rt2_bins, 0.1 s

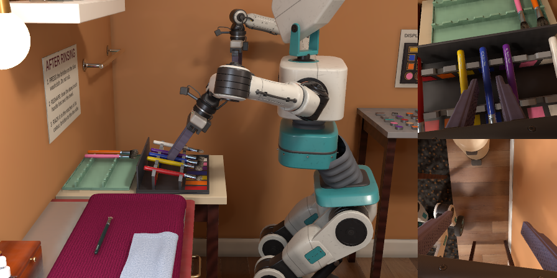R 339 -414 214, 0 0 -100, 0 -100 0, 128. L 469 208 68, 55 9 -83, 17 -99 0, 33. Base. Camera 94 1713 580, 16 -95 -28, -99 -17 1

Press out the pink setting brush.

0 128 128 128 128 128 128 0 133 127 141 127 130 128 190 128 128 128
